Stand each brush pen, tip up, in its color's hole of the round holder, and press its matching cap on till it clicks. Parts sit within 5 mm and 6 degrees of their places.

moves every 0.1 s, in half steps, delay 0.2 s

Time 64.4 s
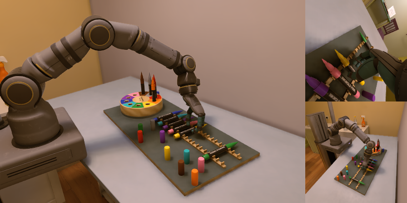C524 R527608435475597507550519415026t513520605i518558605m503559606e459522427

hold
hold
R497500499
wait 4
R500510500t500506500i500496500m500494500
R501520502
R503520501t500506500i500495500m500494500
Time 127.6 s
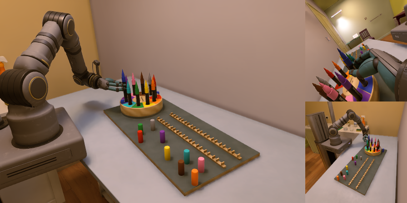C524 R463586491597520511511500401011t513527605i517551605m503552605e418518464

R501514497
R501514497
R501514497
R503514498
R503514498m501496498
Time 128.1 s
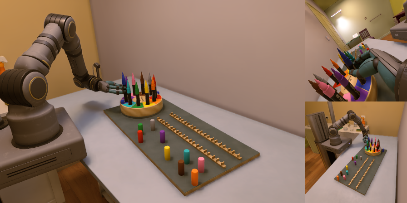C524 R462588491597520511511500401011t513527605i517551605m503552605e419520465

R502516499
R502516499
R502516499
R502514499
R502514499
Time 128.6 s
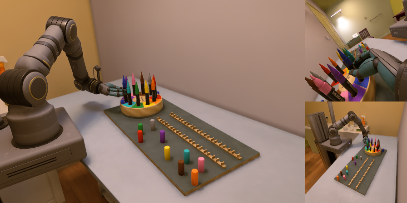C524 R463592491597520511511500401011t513527605i517551605m504552605e419522466

hold
hold
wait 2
R501502497t500506498i500496499m500498499
Rt499500500i500499500m500499500
R501504497t500499500i500501500m500501500
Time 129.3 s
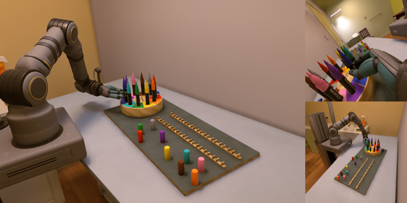C524 R463594491597520511511500401011t513527605i517551605m504552605e419524467

R502502499t500499500i500502500m500502500
Rt500498500i500503500m500503500
R502500499t500498500i500503500m500503500
R493496497t500492500i500508500m500508500
R482492495499498503500t501492499i500508499
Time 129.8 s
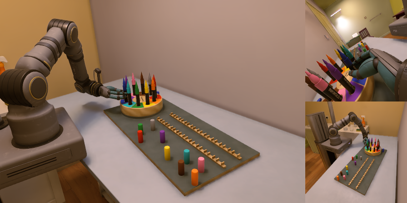C524 R463595491597520511511500401016t512525605i517554606m504554605e419524467

R465474495494494509500
R453456495490490517500i500503500
R456430499484486526500t500499500
R466410504481482532500
R487396509479480536500
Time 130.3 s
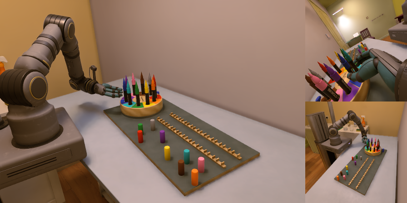C524 R457591491596526514515497401032t513517604i517562605m504561605e418521466

R506390513477478537500
R524390518477478537500
R536392521477478537500
R550396527477478537500
R559404530477478537500
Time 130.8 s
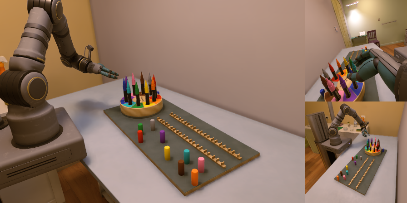C524 R455571494583551521531488406032t513517604i517562605m504562605e416503451

R571416534477476537500
R582430539477476537500
R591452542477476537500
R598474545477476537500
R600502543477476537500
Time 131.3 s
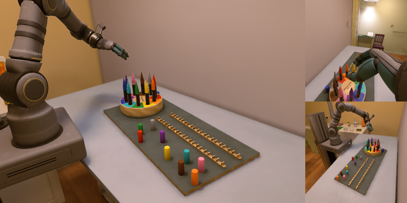C524 R467555501563574522548485414032t513517604i517562605m504562605e417496440

R597526540479476536500
R591552537479478536500
R580570533478478539500
R571584529478478539500
R561592526478476539500
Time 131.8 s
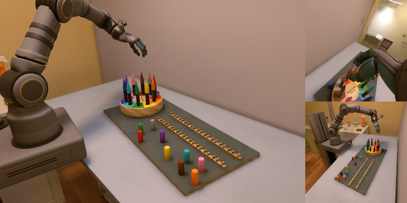C524 R485558509538591517565487425032t513517604i517562605m504562605e426502444

R553598522479476536500
R546602517479476536500
R539608515481480532500
R532614512485484527500
R523612509491490518500
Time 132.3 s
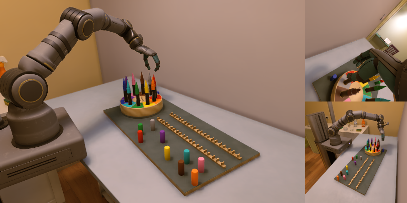C524 R496577514511599506578495438032t513517604i517562605m504562605e438517453

R516604506495494511500
R509582503
R506558501
hold
hold
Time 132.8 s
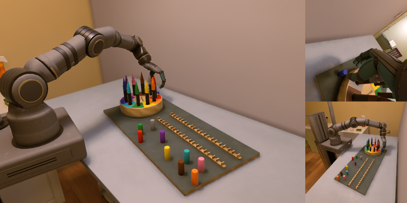C524 R499597515500600500582500443032t513517604i517562605m504562605e443532459

R501504497
hold
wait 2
R499504503
R497512507
R497518509
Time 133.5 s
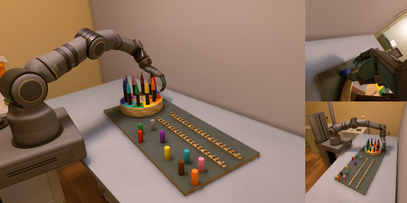C524 R499600515500600500582500443032t513517604i517562605m504562605e443534459

R497520507
hold
hold
R500502500
hold
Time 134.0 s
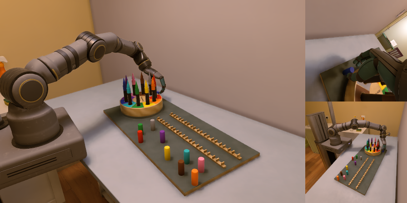C524 R499603517500600500582500443032t513517604i517562605m504562605e443537461

hold
hold
R502508499t500505500i500494500m500495500
R502518499
R502520499t500505500i500494500
Rt500504500i500494500m500495500
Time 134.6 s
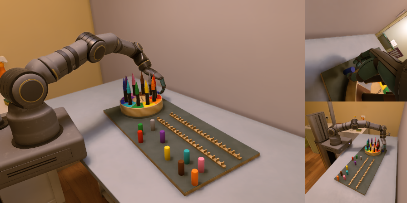C524 R499604517500600500582500443032t513517604i517562605m504562605e443538461

Rt500504500i500494500m500495500
Rt500504500i500494500
Rt500504500i500494500m500495500
Rt500504500i500494500m500495500
Rt499500500i500496500m500495500
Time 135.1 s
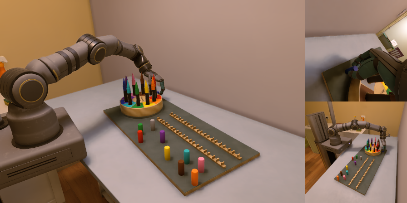C524 R499606517500600500582500443015t513524604i517551606m504553605e443539461

Rt500503499i500497499m500500499
Rt500508498i500495498m500500499
Rt501513496i500494497m500499499
Rt501511497m500498499
Rt501508498m500497499
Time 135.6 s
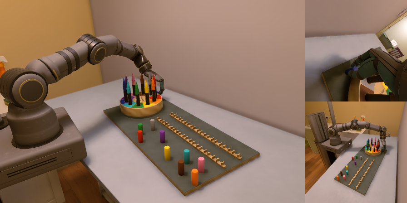C524 R499606517500600500582500443012t513525605i518548606m504551605e443539461

R501494497m500496499
R499486498i499495499
R497466499
R496440501
R490412500
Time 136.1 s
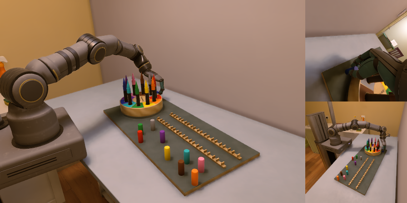C524 R499606517500600500582500443010t513526604i518547605m503551605e443539461

R486390497500498500500
R478376493
R475370488500494500500
R468368481500492500500
R460370474500490500500
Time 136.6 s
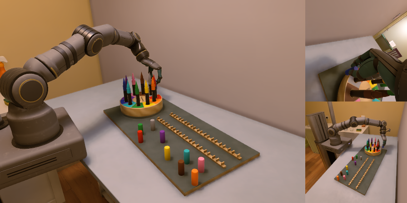C524 R497589517500600500582500443010t513526604i517547606m503551605e442530459

R452374465498488501500
R442382457498486501500t502509497i500494497m500496498e458404439
R434398446498484501500t502511497i500493497
R422420435500484500500
R415452425500482500500
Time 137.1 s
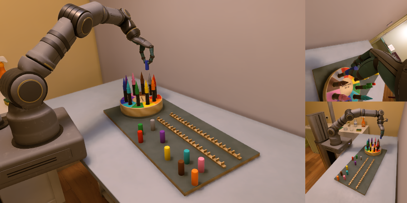C524 R489564512500600500586500449009t513526604i518547606m503550605e437512450

R409490419500480500500
R417524424498480501500
R428550433498484501500
R447556451499488503500
R468548466
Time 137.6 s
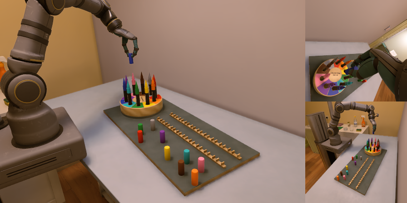C524 R472555498501600501592499461009t513527604i518546605m503550605e423494432

R483532482
Rt501507498i499496499
hold
hold
Rt500507498
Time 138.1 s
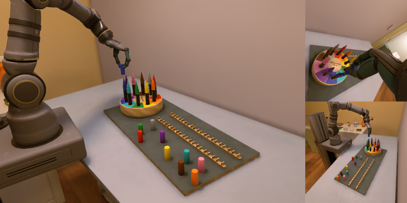C524 R464564492500600500594500466009t513527604i518547605m503550605e417491427

hold
R502500499
R502504499
R503510501
R503520501
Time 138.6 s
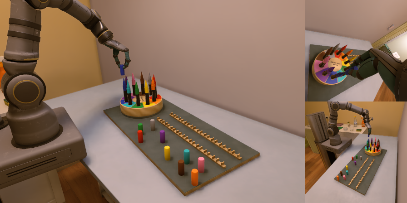C524 R464564492500600500594500466009t514526604i518547606m503550605e418491427

R503528501
R503536501
R502538499
R502538499
R502536499
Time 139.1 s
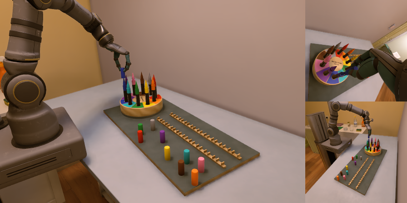C524 R465568492500600500594500466009t513526604i518547606m503550605e419492428

R502534499
R502530499
R502522499
R502516499
hold
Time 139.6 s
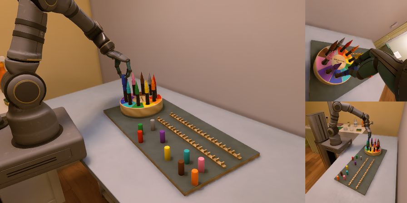C524 R465575492500600500594500466009t513526604i518547606m503550605e421493430

Rt499509498i500495498m501497499
Rt499510497i500494498
Rt500511497
hold
hold
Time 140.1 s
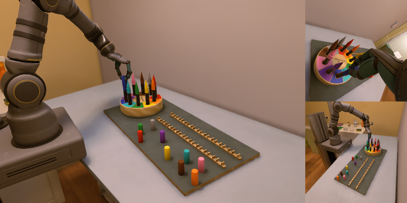C524 R465577492500600500594500466009t513526604i518546605m503550604e422494431

R502504499t500506499i499497499m500498500
R502502499t500499500i499500500m500499500
R502500499i500501500m500501500
R502498499t500499500i500502500m500502500
R501496497t500499500i501503500m500503500
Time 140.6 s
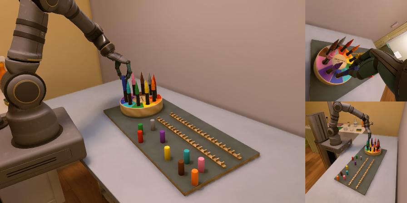C524 R465576492500600500594500466011t513525605i518547606m504550605e422494431

R501494497t500498500i500503500m500504500
R502486499t500491500i500513500m500509500
R502476499i500513500m500509500
R503452498t500495500
R506428491
R515410475
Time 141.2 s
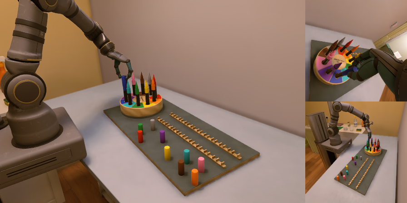C524 R464575492500600500594500466023t513520605i518555606m504557605e421493430

R526408456
R540438431
R551478412
R556524401
R558556400
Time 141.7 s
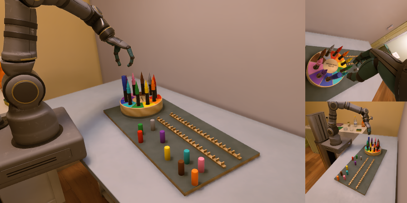C524 R467561488500600501594500466032t513517605i518562605m504562605e414490423

R556578404
R554588408
R549596411
R548600414
R544604419
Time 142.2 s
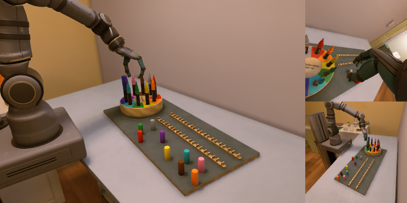C524 R479569467500600500594500466032t513517605i518562605m504562605e410488418

R543606425
R535602435
R529592446
R521570464
R511548478
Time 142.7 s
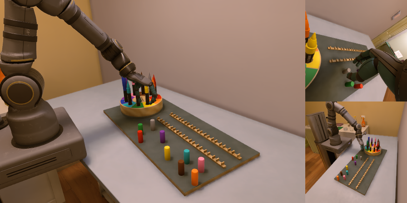C524 R488590452500600500594500466032t513517605i518562605m504562605e419490419

R507526488
R502512496
hold
hold
hold
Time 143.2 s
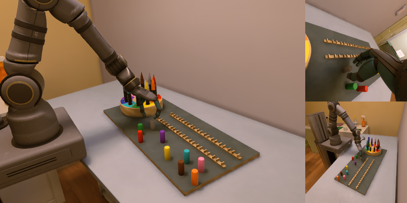C524 R490600447500600500594500466032t513517605i518562605m504562605e426493421

R504502499
R509506499
R512512499
R513516498
R510516500
R507514500
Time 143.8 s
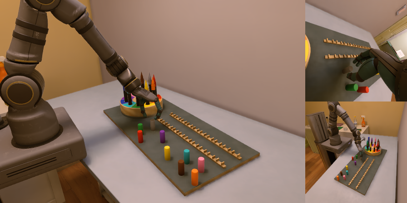C524 R491601447500600500594500466032t513517605i518562605m504562605e428493421

R504510499
hold
hold
hold
hold
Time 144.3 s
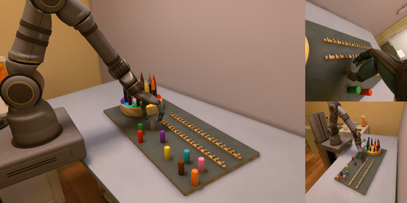C524 R493604447500600500594500466032t513517605i518562605m504562605e430495422

R500510500t500506500i500494500m500496501
R500518500
R500520500t500506500m500496500
Rt500505500i500494500m500494500
R502506499t500504500i500494500m500494500
Rt500504500i500494500m500495500
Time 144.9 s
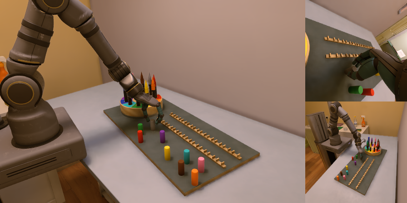C524 R493606447500600500594500466023t513522605i518557606m504558606e432495423

Rt500505500i500494500m500494500
Rt499505500i500494500m500494500
Rt500501499i499498499m500499499
Rt500506498i499497498m500499498
Rt501510497i499495498m500498498
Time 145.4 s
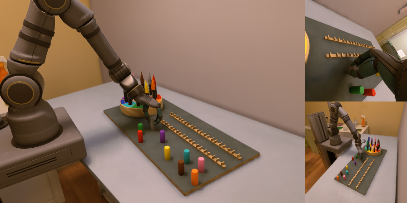C524 R493606447500600500594500466011t513526605i518550606m504551606e433496423

Rt501513496i500493498m500497499
Rt501511497m500496499
Rm500495498
R500494500t500510497
R500486500
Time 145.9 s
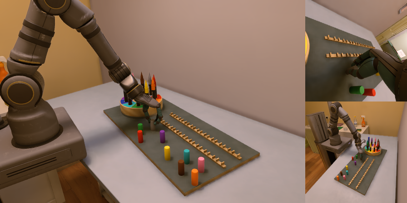C524 R493606447500600500594500466009t513528604i518548605m503552606e433496423

R499466503
R500440507
R501412516
R500390529
R500380546
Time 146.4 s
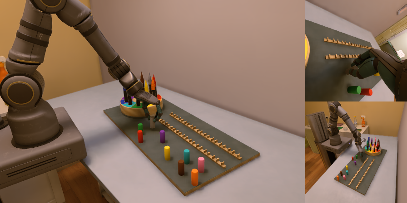C524 R493602447500600500594500466009t513528604i518548605m503551605e429494422

R499378559
R499384573
R498390586
R499400598
R498412608
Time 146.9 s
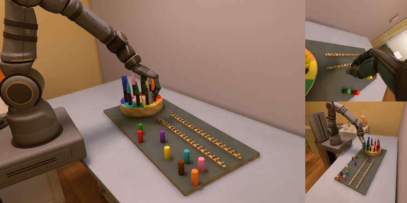C524 R493579456500600500594500466009t513528604i518548605m503551605e418490419

R499426616
R498440625
R497458630
R497476635
R497498628
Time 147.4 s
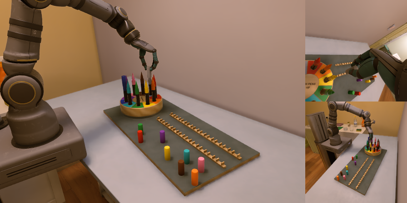C524 R492563475500600500594500466009t513528604i518548605m503551605e422492423

R498516615
R500526589
R500528560
R501522533
hold
